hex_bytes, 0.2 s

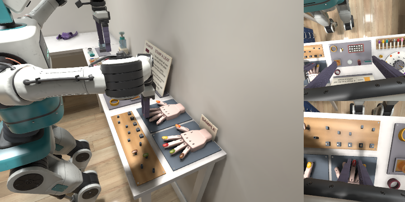R -30 519 610, 0 100 0, -32 0 95, 24. L -248 286 889, 0 100 0, -46 0 89, 128. Base. Camera 556, 0 59 81, 100 0 0

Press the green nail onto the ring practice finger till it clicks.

8018017D4800800800CF8800800800800800800000800800800
